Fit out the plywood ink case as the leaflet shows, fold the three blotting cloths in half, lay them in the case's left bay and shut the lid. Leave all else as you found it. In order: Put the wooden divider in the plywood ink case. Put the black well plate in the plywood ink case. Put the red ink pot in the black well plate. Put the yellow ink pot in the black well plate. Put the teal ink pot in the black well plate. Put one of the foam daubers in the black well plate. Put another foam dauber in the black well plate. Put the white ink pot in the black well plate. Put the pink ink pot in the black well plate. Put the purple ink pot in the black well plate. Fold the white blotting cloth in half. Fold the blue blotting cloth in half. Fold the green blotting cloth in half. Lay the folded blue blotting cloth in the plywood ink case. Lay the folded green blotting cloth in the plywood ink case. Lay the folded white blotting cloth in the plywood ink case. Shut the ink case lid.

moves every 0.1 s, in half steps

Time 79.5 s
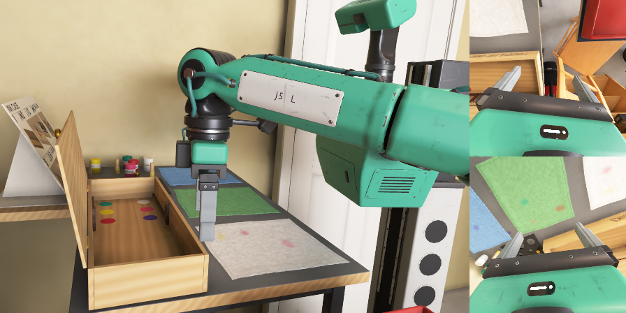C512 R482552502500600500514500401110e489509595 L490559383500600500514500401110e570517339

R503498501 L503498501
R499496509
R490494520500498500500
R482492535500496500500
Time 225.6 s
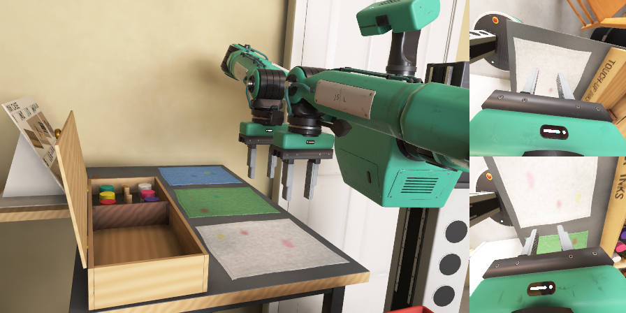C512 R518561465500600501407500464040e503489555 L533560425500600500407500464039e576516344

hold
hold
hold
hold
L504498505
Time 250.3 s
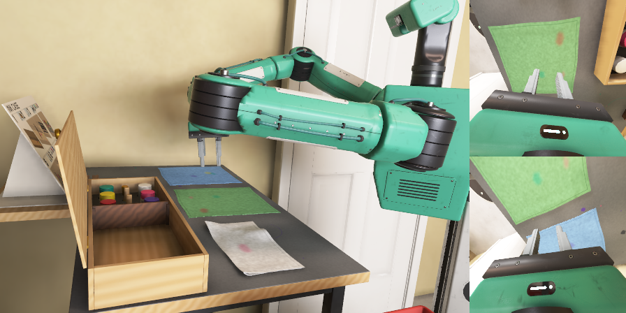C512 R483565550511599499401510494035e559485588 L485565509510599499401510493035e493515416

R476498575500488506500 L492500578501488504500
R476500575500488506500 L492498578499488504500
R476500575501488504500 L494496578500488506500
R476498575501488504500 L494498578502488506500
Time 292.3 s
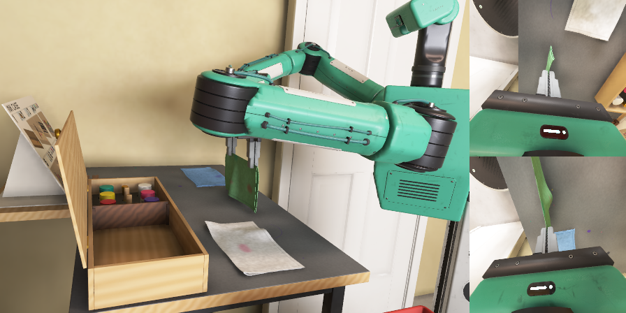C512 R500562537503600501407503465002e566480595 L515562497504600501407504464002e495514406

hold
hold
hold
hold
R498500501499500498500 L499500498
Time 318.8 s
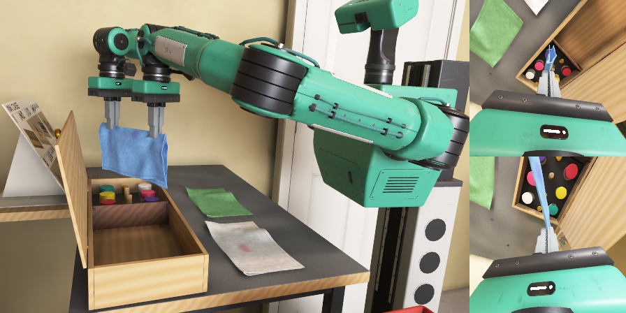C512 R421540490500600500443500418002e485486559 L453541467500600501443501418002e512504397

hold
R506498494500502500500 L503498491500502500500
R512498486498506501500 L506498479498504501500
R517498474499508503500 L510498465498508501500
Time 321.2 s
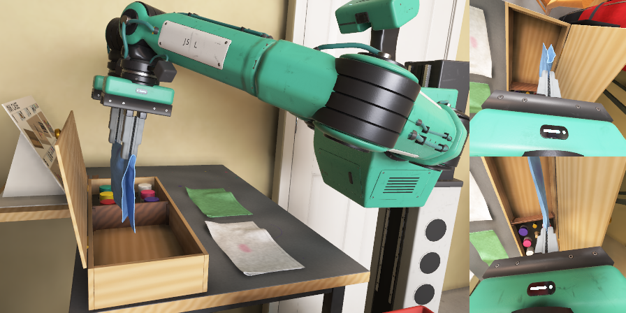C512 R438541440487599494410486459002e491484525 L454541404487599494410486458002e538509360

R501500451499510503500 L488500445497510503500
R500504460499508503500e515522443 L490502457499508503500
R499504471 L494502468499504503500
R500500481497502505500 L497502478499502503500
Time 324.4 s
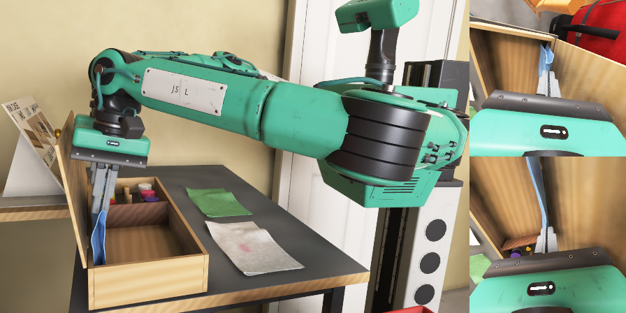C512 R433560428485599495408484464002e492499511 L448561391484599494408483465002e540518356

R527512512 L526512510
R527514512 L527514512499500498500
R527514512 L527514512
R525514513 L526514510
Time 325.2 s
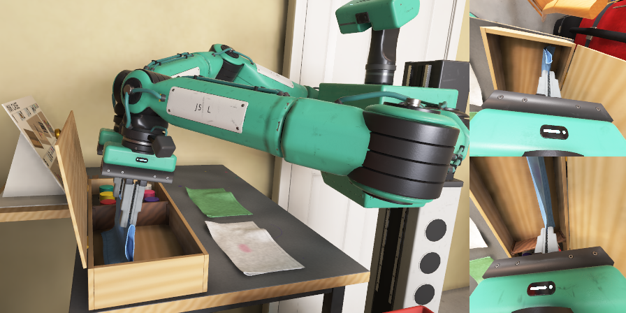C512 R444567432485599494408484464002e490494519 L458567395485599494408484465002e546521352

R522516510 L523518512
R522516510 L523518512
R522518510 L522516510
R522518510 L521516508
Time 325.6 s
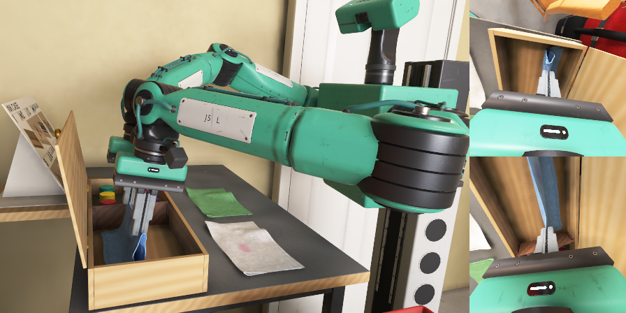C512 R448571434485599494408484464002e489493522 L462572397485599494408484465002e548523350

R520518510 L521518508
R520518510 L520520510
R520520510 L520520510
R520520510e499502496 L520518510
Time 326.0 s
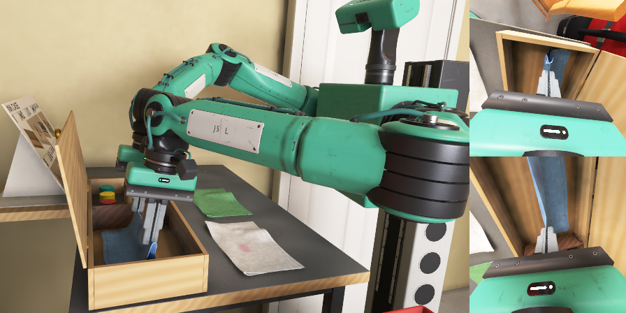C512 R452575435485599494408484464002e488493524 L466576398485599494408484465002e551525349

R520520510 L520520508
R521520508 L520520508
R520522508 L520522508e507506496
R520522508 L520522508e507502496
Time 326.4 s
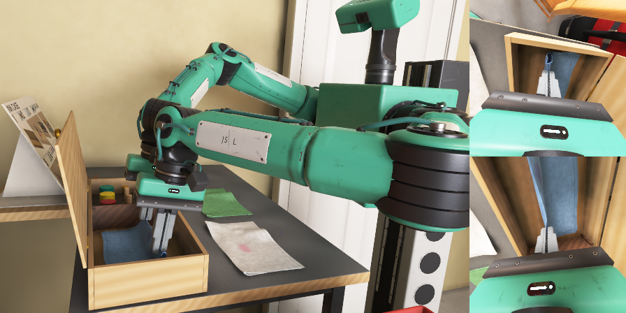C512 R456580437485599494408484464002e488493524 L470581400485599494408484465002e553527348

R520522508 L520520508
R520520508 L520518508
R515516508 L515516508
R513512506 L513514506
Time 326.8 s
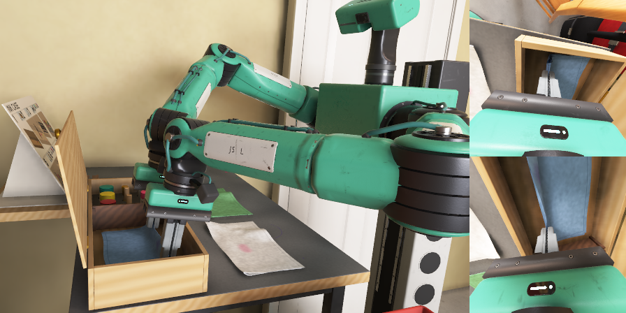C512 R459585438485599494408484464002e488493525 L473585401485599494408484465002e554528347

R510508505 L510510505
R508506504 L508506504
hold
hold
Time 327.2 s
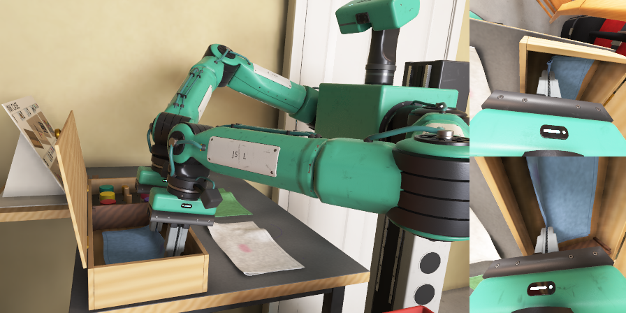C512 R460587438485599494408484464002e488494525 L475587401485599494408484465002e555529346

hold
hold
hold
R501498502
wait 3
R501498504500502500514 L503500503500500500514
hold
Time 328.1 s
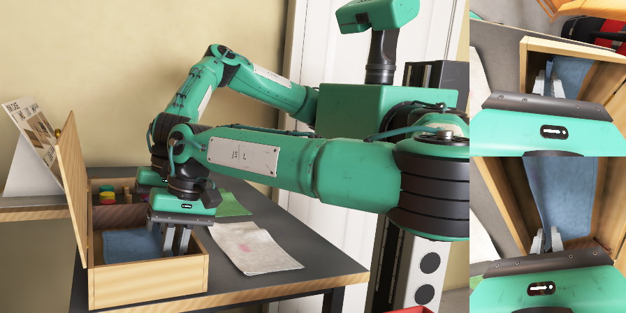C512 R460587438485599495408484465016e488494525 L475587401485599494408484465016e555529346

R501498502500500500500 L501498502
hold
hold
hold
R506496504501500496500 L506496504503500495500
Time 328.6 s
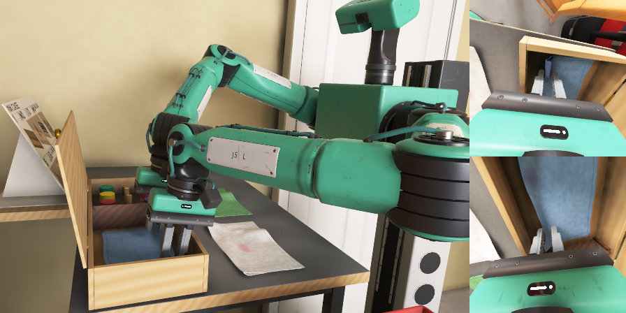C512 R460587438485599495408484464016e488494525 L475587401485599494408484465016e555529346

R512494505503500489500 L510494505505500490500
R515490508507500483500 L513490506506500486500
R519488506508500479500 L515486508506500481500
R514480506505500484500e498510494 L514478506507500483500
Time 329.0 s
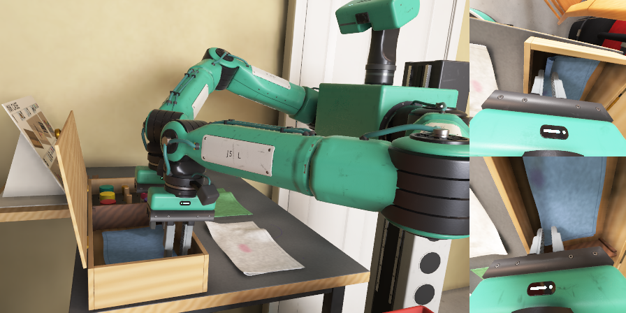C512 R463585439496600499407496464016e487497525 L477586402495600498407495464016e553528347

R510470505503500489500e501498496 L510472505505500488500
R508462504 L508464504
R503460503501500497503 L503460503499500498503
R501460504 L501458502
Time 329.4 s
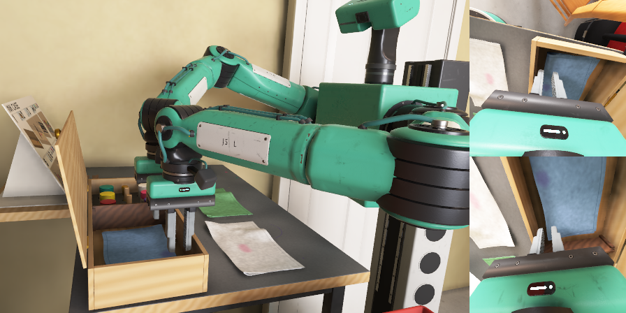C512 R464578440502600501407502464016e487494525 L478579403501600501407501464019e553526348

R499460503500500500504 L500460500
R499460503 L500460500
R499460503 L500460500500500500503
R499460503499500503500 L501460502
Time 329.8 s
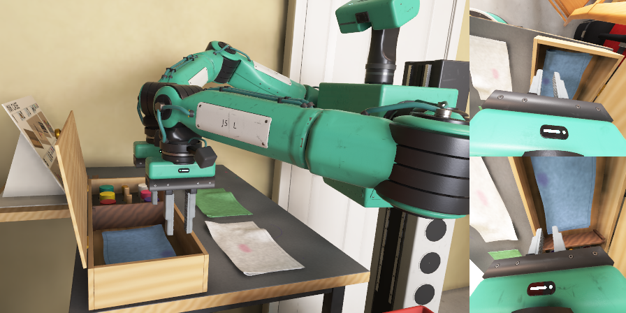C512 R463570440502600501407502464020e488491527 L478571402501600501407501464022e552523348

R499460503499500503504e508482498 L500460500499500503500
R501460502e510482497 L500458500
R501460502e507488496 L501460502500500500503
R501466502e506492498 L501466502500500500500
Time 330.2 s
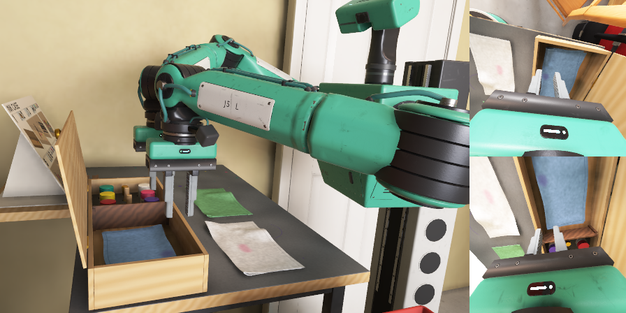C512 R463562439501600500407501464024e490487527 L478563402500600501407500464025e552520348

R499470503 L499472503
R501478504 L501478502
R501484504 L501484502
hold
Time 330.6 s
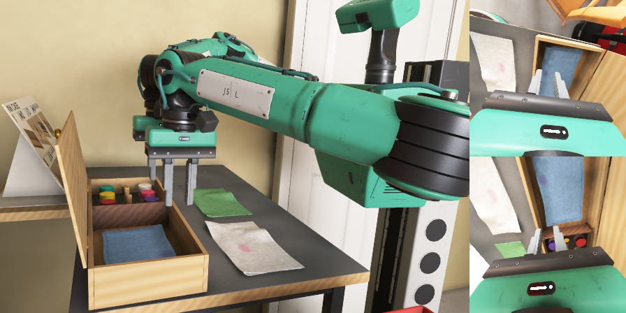C512 R463558440501600500407501464024e491485528 L477558402500600500407500464025e552518349

hold
hold
R504498513500500500503 L504498513e495492504
R505500530 L507498529
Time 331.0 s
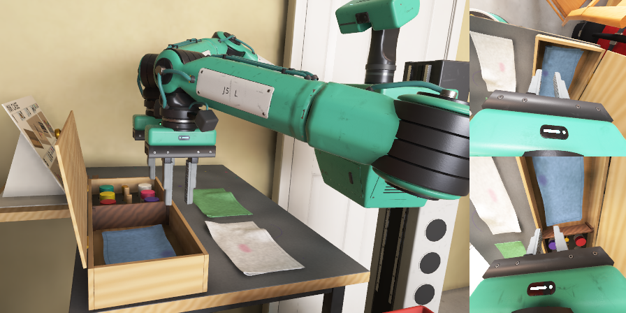C512 R463558440501600500407501464027e490484528 L477558402500600501407500464025e552518349

R507500548 L508498546
R507502561 L508502558498500501503
R508502571 L509502568
R510502577e496484566 L511502574
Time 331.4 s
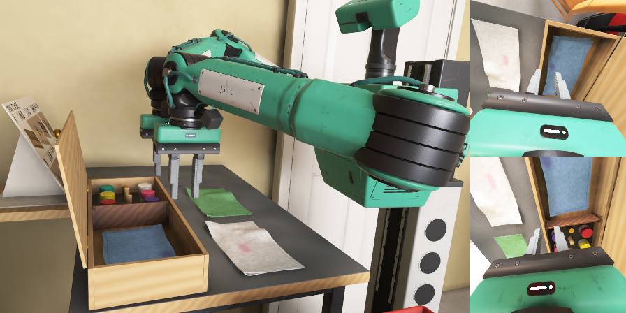C512 R464558452501600500407501464027e489482540 L479559414499600500407499464028e547517352

R513502578e501482569 L512502576
R513502578500500500503 L512502576
R511502579 L512502576
R511502579 L510502577e457496537
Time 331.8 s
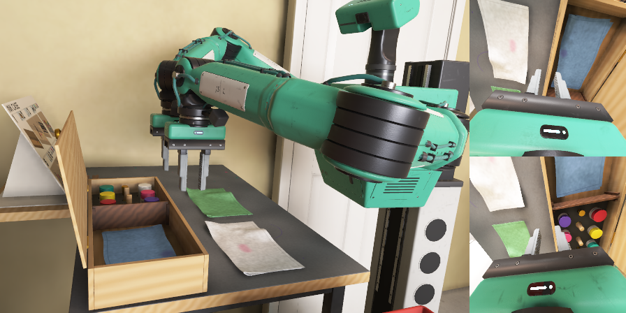C512 R466559468500600500407500464030e489478555 L481560429499600500407499464028e539517358

R511504579500500500500 L511502579e458492539
R511504579 L513502578500500500503e460494538
R511502579 L512502576e457500543
R511502579 L512502576e458500545
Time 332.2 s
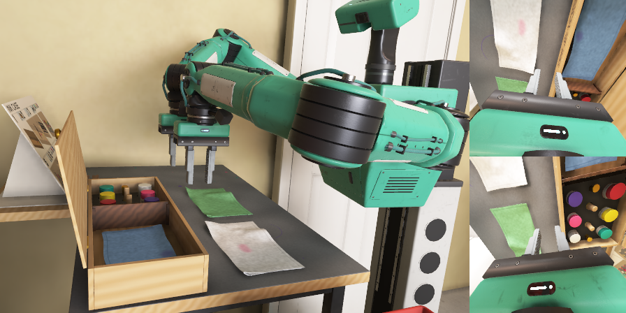C512 R468560484500600500407500464030e491476571 L482560445499600499407499464031e530515366

R511504579 L512504576e459496549
R511504579500500500503 L512504576
R510504577e520502567 L511504574
R509510575 L509510575502500499500
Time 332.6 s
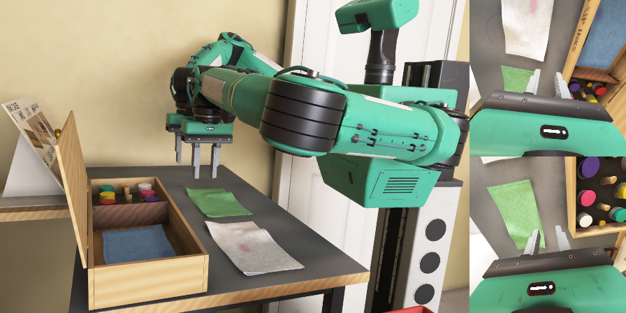C512 R469561501500600499407500464033e495477586 L484562461499600499407499464031e521514377

R508518571 L506520572
R503528568 L503528568
R501534567 L501532567
R500536565 L500536565
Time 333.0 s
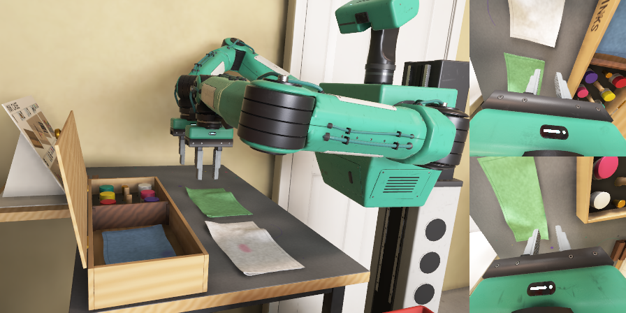C512 R470567515500600499407500464033e498481599 L485567476500600500407500464031e514517388

R501532554 L501534554
R502526544e505540542 L502526544
R502518531e502536533 L500518532
R501512523 L501512523
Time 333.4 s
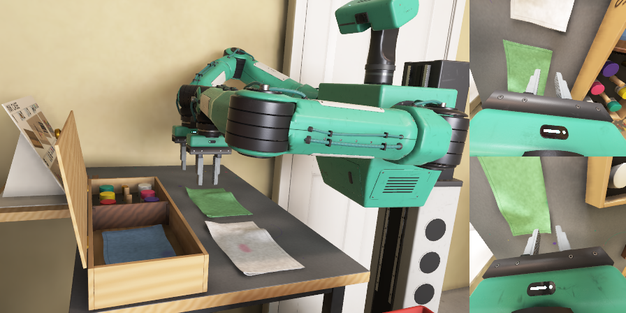C512 R469573525500600499407500464033e500488609 L484573486500600500407500464031e510520397

R501504510 L501506510
hold
hold
hold
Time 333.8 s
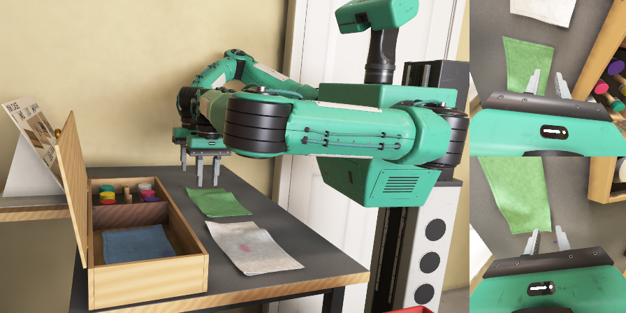C512 R469574527500600500407500464033e501488610 L484574487500600500407500464031e509521398

hold
hold
R503498497 L503498497
L503498495
hold
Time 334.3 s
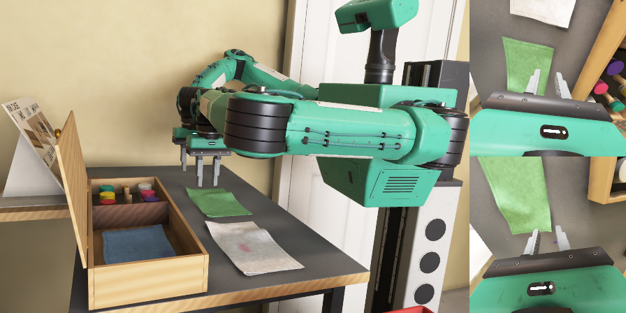C512 R469574527500600500407500464033e501488610 L484574487500600500407500464031e509521398

hold
hold
R501506497 L502506499
R501516497502502499500 L500516500501500497500e499506503
R501528497 L500528500501500496500
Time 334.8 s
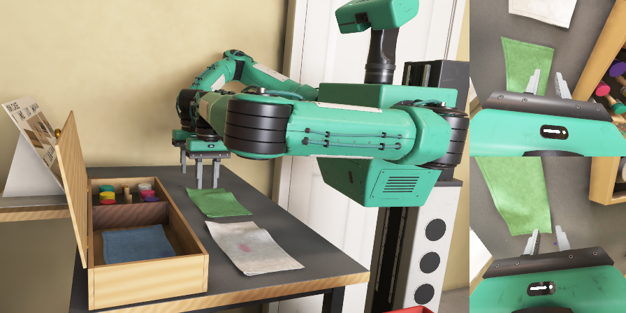C512 R469576527501600500407501465033e500489609 L484577487501600500407501464031e509521398

R499536498501500497500 L498534501501500496500
R499542498501500497500e480536492 L500542500503500497500
R501544497501500497500e480546496 L500546500
R502540499e484538497 L501542497
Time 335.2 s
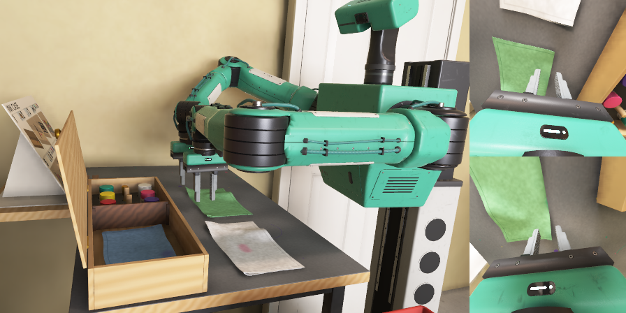C512 R469586526503600501407503464033e496495608 L483586487503600501407503464031e509527398

R502532499e487524494 L502532499
R502524499 L502522499
R504516499 L502516499
L502508499
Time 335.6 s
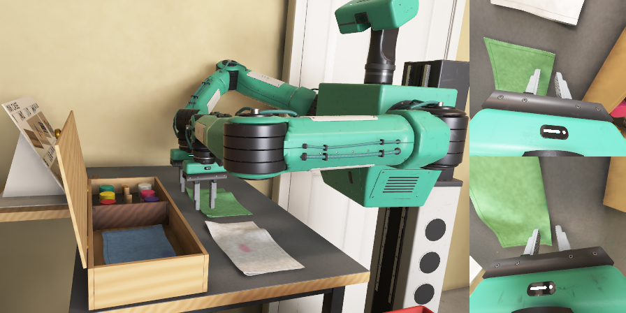C512 R469591526503600501407503464033e495499607 L483591488503600501407503464031e509530399

R501500497
R501498497
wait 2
R502500499 L501500497
R502502499 L501502497
